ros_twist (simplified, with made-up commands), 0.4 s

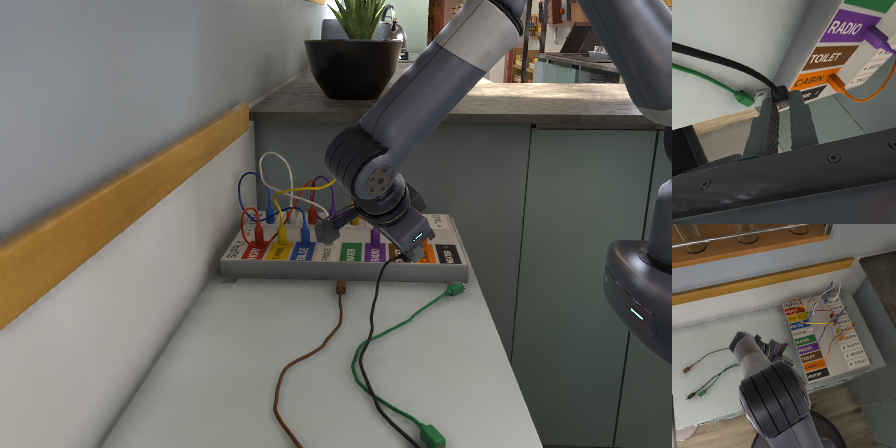R 457 -36 75, -31 -65 -69, 62 -69 37, 13. Base. Camera 514 871 383, 5 -96 -29, -100 -6 0

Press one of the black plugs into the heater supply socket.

twist: {linear: {x: -0.073, y: -0.051, z: 0.020}, angular: {x: -0.26, y: -1.25, z: -0.81}}
gripper: {position: 0.000}
cmd_vel: {linear: {x: 0.000, y: 0.000}, angular: {z: 0.000}}
